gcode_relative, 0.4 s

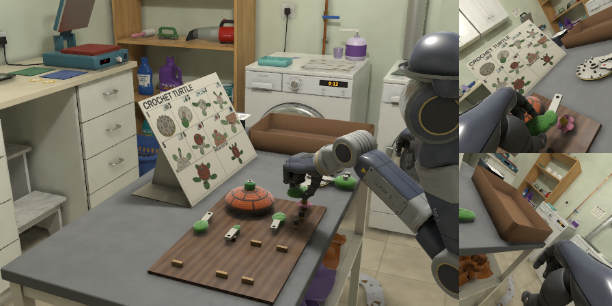R 324 -380 46, 28 -20 -94, 77 -54 34, 27, tips 15 18 124, 15 75 125, 6 44 74, -10 40 66, -21 39 60. L 410 70 79, 28 -13 -95, -93 19 -30, 15, tips 15 -27 124, 15 -69 125, 6 -45 63, -10 -43 56, -22 -42 51. Base. Camera -176 1064 597, 59 -73 -35, -78 -63 0

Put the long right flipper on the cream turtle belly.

T1 G91 G1 X0.4 Y0.2 Z-0.1 A0.0 B0.0 C0.0 S26.8
T2 G91 G1 X22.5 Y-86.0 Z-11.0 A-6.5 B6.5 C6.8 S0.0
